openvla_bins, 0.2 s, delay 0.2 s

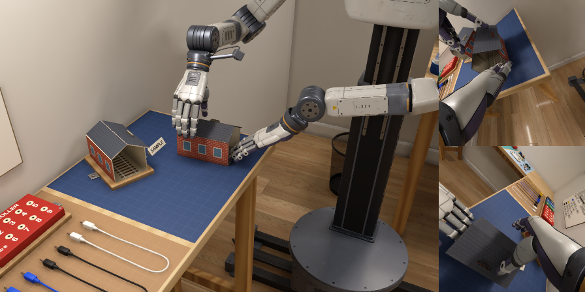R -58 -61 1169, 0 84 54, -29 52 -81, 96, tips 15 -12 123, 21 106 124, 4 107 125, -12 107 122, -28 103 103. L 133 44 1196, 4 85 53, 97 10 -24, 29, tips 56 -104 74, 27 -143 96, 4 -153 102, -18 -145 97, -40 -123 85. Base. Camera 1533, -1 -84 -55

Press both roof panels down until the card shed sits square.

128 132 131 128 128 128 255 128 128 128 128 128 128 128 128 128 128 128 128 128 128 128 128 128 128 128 128 128 38 128 128 128 128 128 128 128 128 128 128 128 128 128 128 128 128 128 128
